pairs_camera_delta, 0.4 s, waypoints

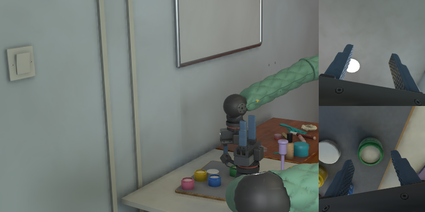R 284 202 1901, 5 97 23, 100 -4 -1, 62. L 262 48 1527, -4 -97 -23, -51 22 -83, 60. Camera 717, -4 -97 -23

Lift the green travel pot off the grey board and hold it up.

R: position x=-1 y=+3 z=+2 rotation rx=+0.0 ry=+0.0 rz=+0.1 grip=-3 | L: position x=+0 y=+0 z=+0
